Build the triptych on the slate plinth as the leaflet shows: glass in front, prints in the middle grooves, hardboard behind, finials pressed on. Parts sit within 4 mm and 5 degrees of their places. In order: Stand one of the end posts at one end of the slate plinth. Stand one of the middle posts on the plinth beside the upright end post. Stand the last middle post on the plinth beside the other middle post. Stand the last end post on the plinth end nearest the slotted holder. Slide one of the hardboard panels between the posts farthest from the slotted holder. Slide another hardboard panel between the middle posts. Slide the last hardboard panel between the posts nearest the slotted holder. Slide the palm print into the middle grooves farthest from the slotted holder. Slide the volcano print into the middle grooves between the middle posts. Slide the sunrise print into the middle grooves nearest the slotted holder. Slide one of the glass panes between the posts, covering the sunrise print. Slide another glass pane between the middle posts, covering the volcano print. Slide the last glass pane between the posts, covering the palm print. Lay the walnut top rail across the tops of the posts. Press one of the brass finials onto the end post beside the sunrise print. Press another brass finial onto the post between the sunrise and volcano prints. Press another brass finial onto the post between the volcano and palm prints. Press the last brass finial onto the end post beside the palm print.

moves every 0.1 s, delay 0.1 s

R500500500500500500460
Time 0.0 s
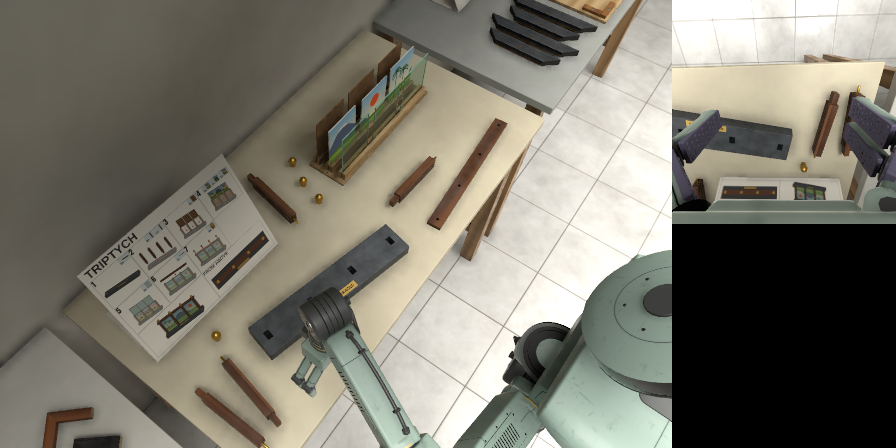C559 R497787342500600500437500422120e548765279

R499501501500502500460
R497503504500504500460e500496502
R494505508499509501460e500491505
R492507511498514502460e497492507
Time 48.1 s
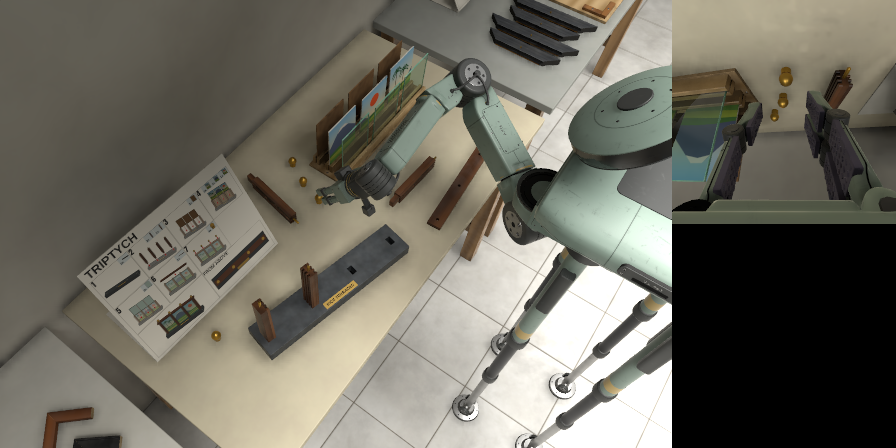C559 R497814466461580545425501434045e581761508

R448509507502499503500e472511488
R448509507
R448509507502499502500
R452509507
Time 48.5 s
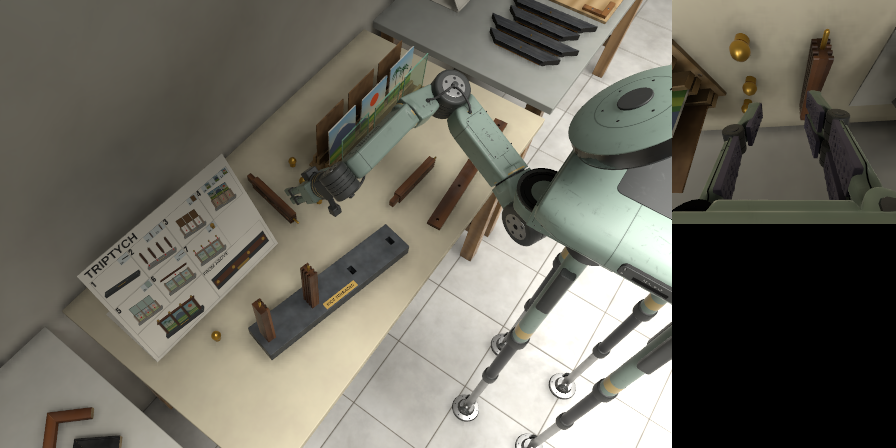C559 R476818469459578546426501433045e569766503

R463507505501498502500
R476504504501499502500
R487501502
hold
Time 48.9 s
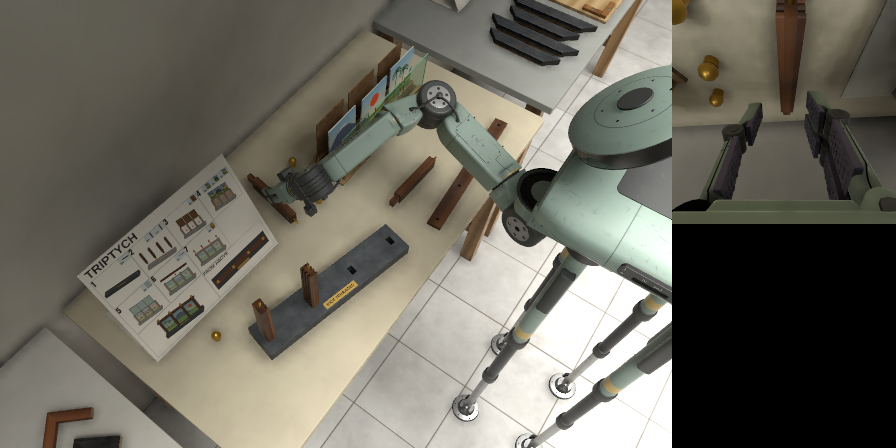C559 R462820471457577548426501433045e561769497

hold
hold
hold
hold
R499505500
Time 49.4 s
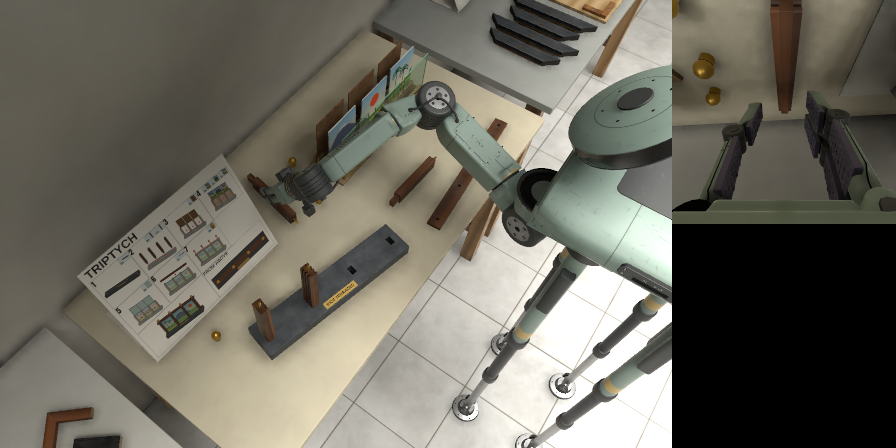C559 R462820471457577548426500432045e560770497

R498511501
R497520502499499500500
R496524503499499501500
R496524504
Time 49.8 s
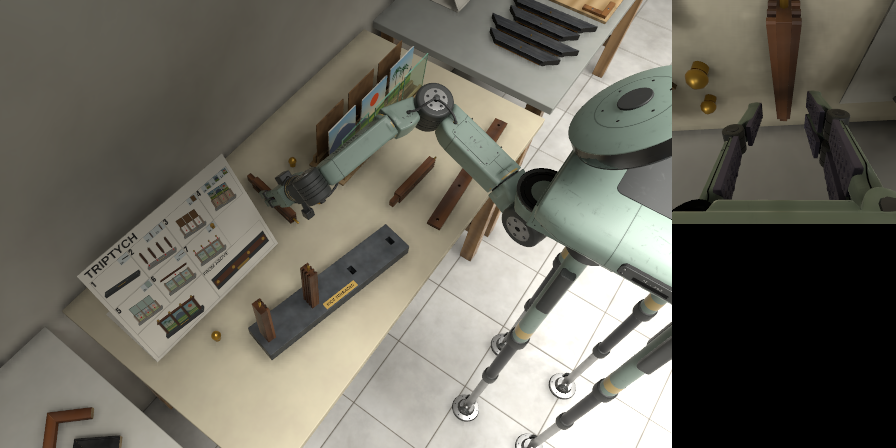C559 R461826472456577547427500432045e560772497

R497520503500500500485
R498514501500500500500
R499509501
hold
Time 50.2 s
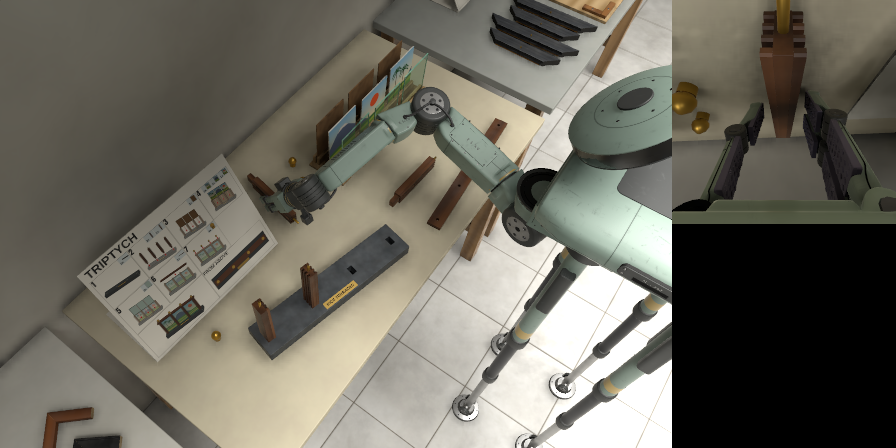C559 R460834473456577547427499432039e559776498

R500501500
R500500500500500500480
hold
hold
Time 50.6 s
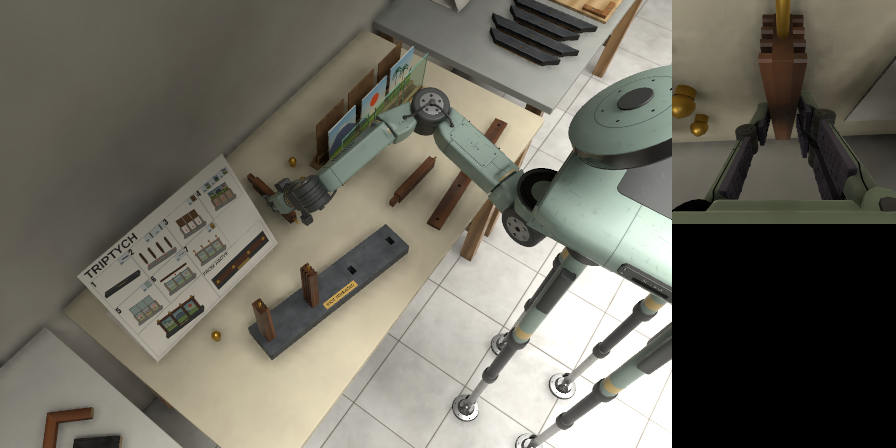C559 R460834473456577547427499432024e559776498

hold
hold
hold
hold
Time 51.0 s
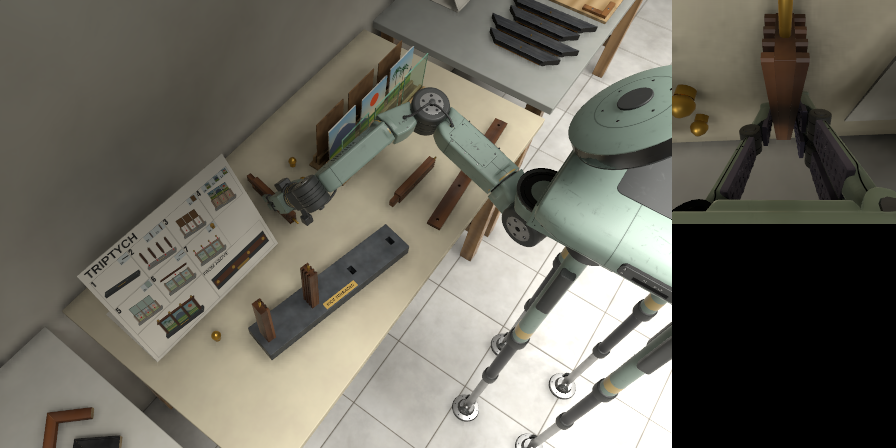C559 R460834473456577547427499432021e559776498

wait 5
R500494500
R501487500
R504479497497500498500
R507476493494500495500e503493500
R511475488491500491500
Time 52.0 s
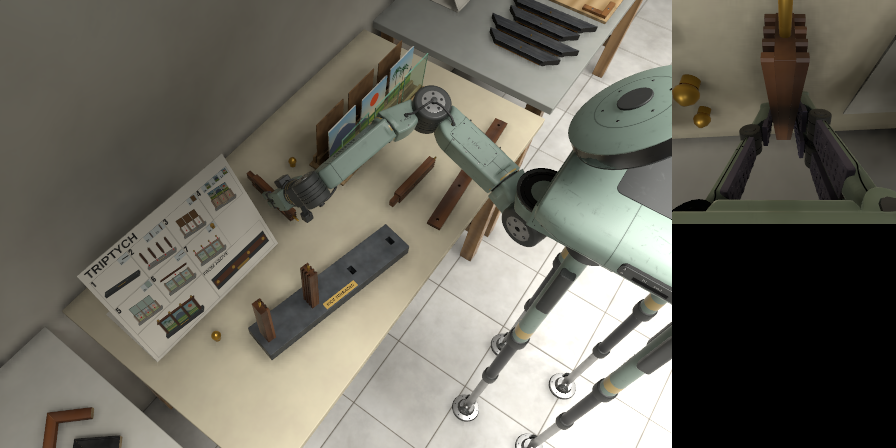C559 R460830473456578546427499432021e560774498

R515478483488500489500
R518480481487500488500
R519481481486500487500
R519482480486501486500
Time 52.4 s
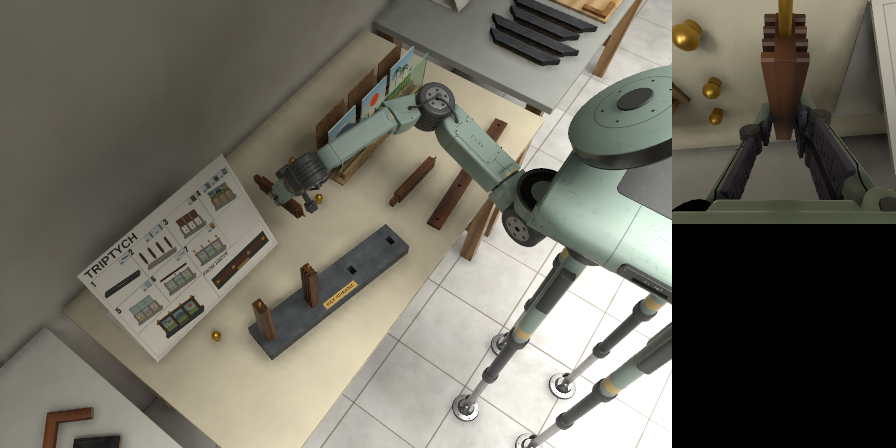C559 R466820467468589533427498432021e560771498

R519482479486501486500
R519483479486500487500
R520484479486500487500
R521485478485501487500
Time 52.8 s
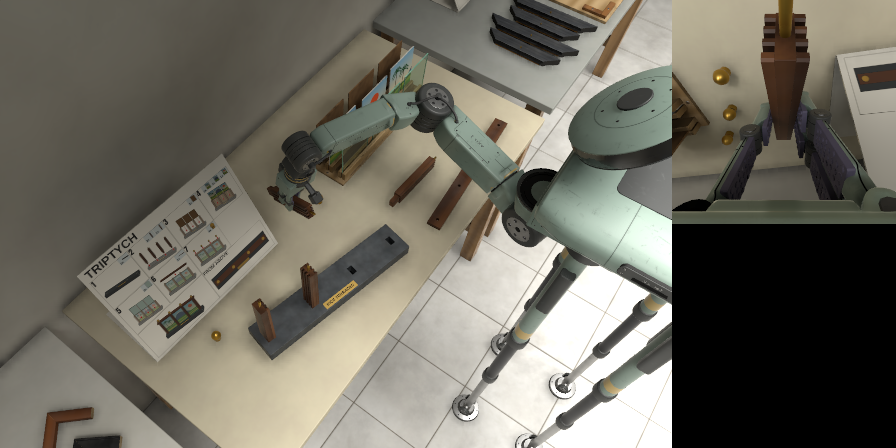C559 R474813458486598514426499432021e559771496

R520485478486501487500
R521486478486500486500e497498495
R521487477486500486500e498496495
R522488477485501487500e496500497
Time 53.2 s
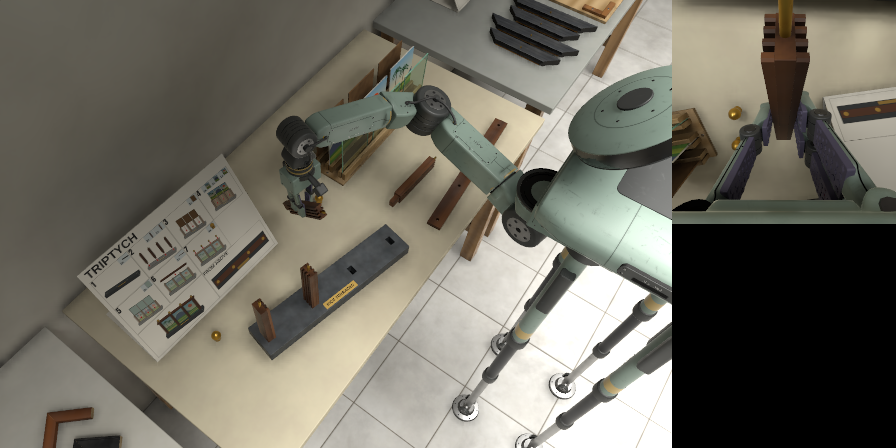C559 R482807450504600494426498433021e557771494

R522488477485501487500e497505499
R522490477485500486500e499501499
R522491476486500486500e499500499
R523492476486501486500e499506502
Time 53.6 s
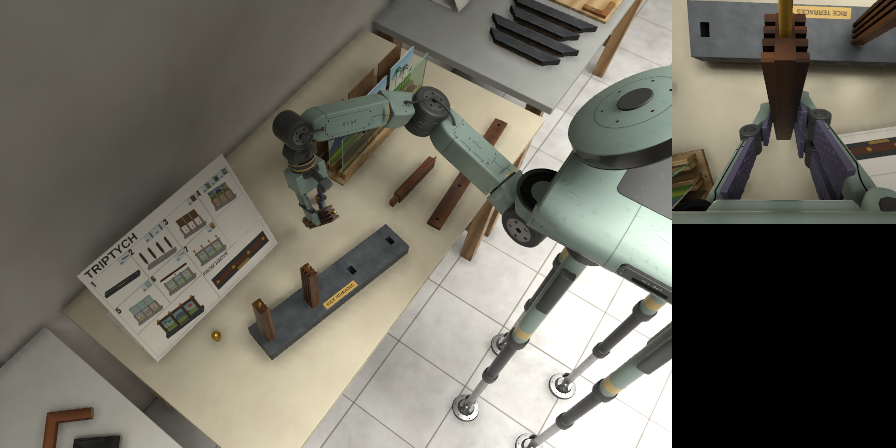C559 R491802440521594473425498434021e556771493

R523493476485501487500e497514504
R523495477485500487500e497519505
R522496476485500487500e497521505
R522499477486500487500e499521506
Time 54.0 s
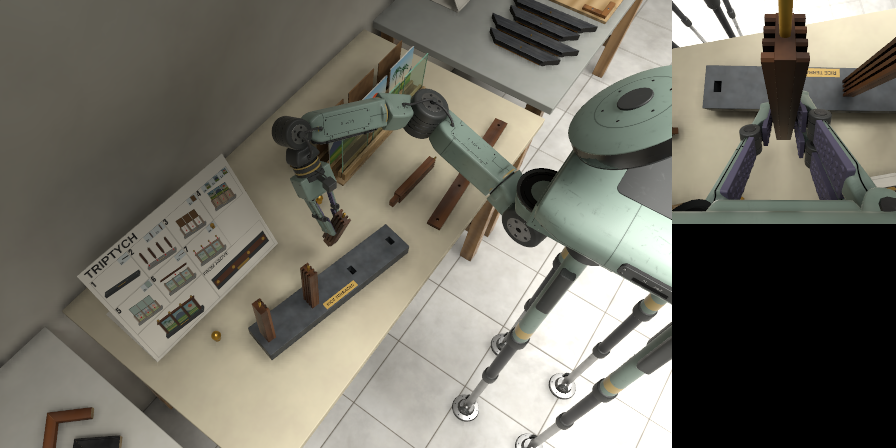C559 R500799430537582456425499434021e556775495

R520501479488501488500
R513504486492501492500
R507507492495500495500
R504508497
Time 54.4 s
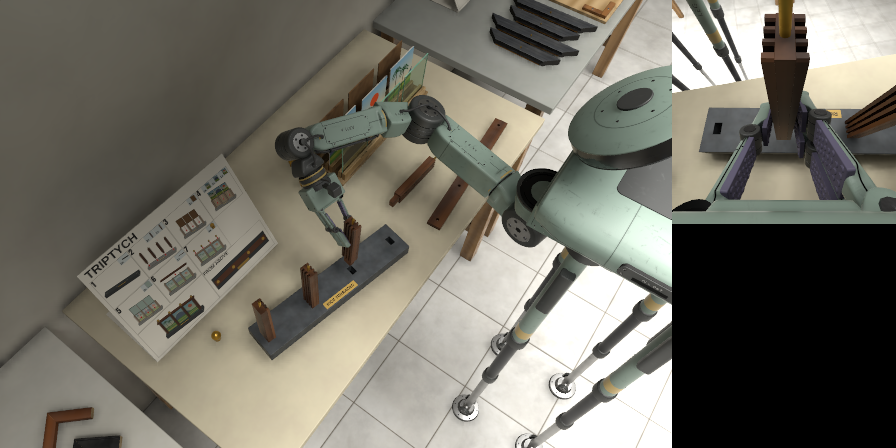C559 R508799422548567443424500435021e556783497

R501506499499500499500
R500503500
hold
hold
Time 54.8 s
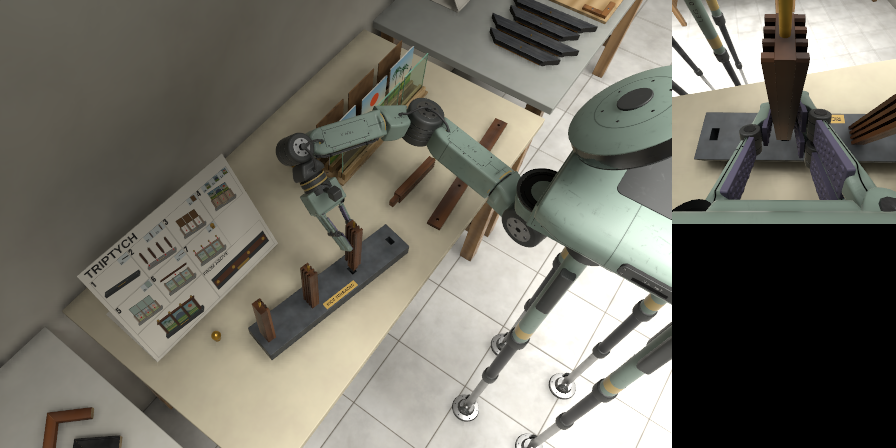C559 R509801421550564442424500435021e556785498

hold
R500501500
R499502500
R499503499
R499503499500501500500
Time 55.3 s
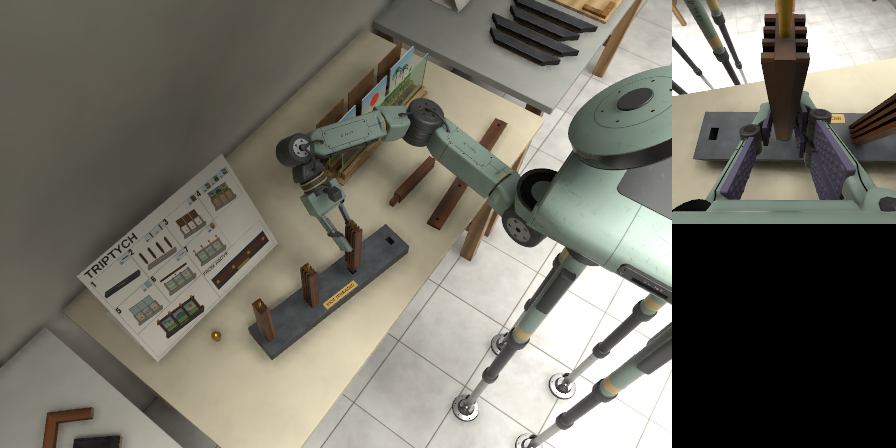C559 R509802421550564442424500435021e556786498

R500504499
R500505500
R500505500
R500505500
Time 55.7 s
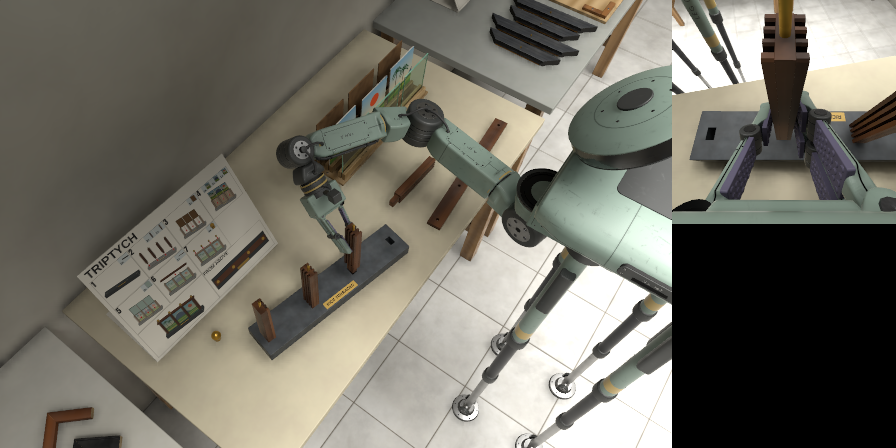C559 R509804421549564441424500436021e556787498

R500505500
R500507500500500501500
R500507500
R500506500
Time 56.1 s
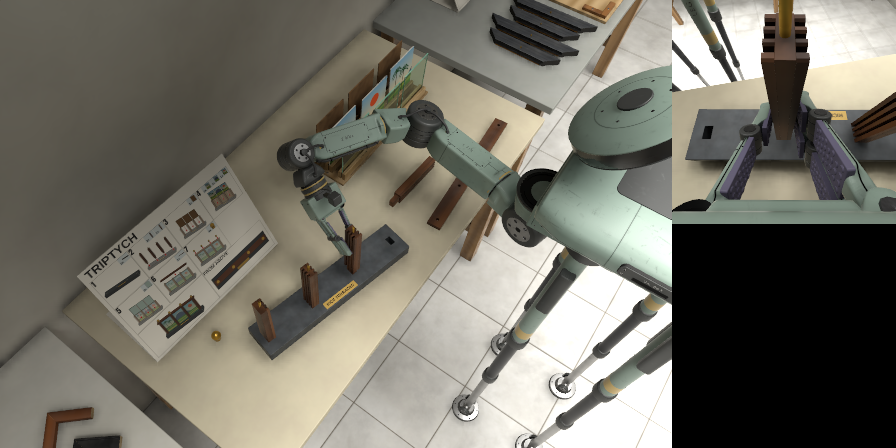C559 R509806421549564441424499435021e556788498

R499505500
R499505500
R500506500
R500506500
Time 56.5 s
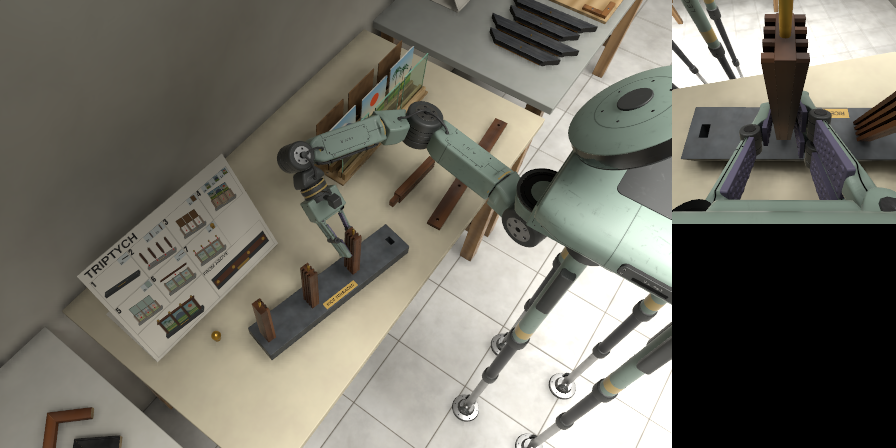C559 R509808421549564441424499435021e556789499

R500506501
R500506500
R500505500
hold
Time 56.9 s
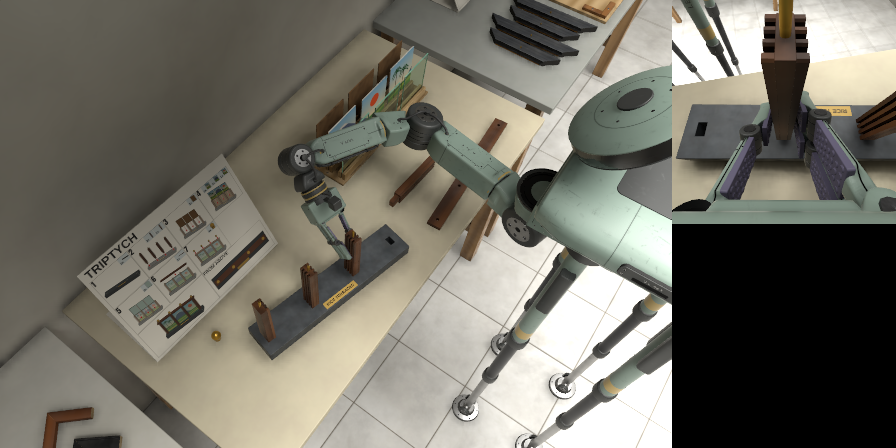C559 R509811421549564441424499436021e556791499

hold
R500501500500500500518
hold
hold
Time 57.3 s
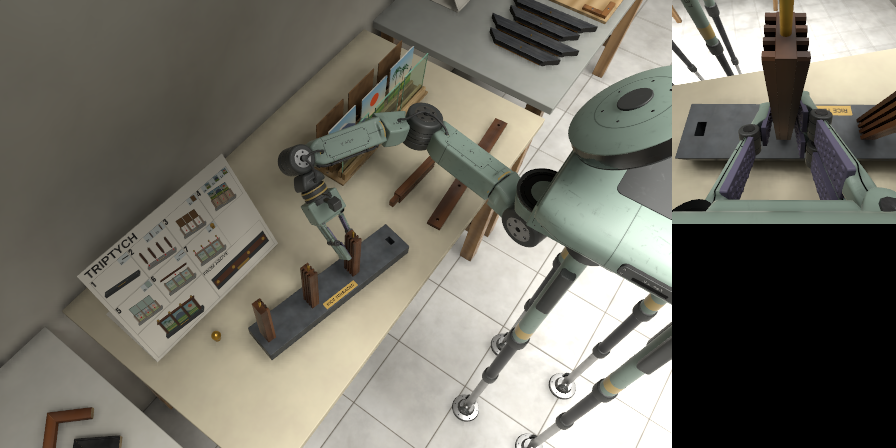C559 R509811421549564441423499436025e556791499

hold
hold
hold
R498498503
R494495507
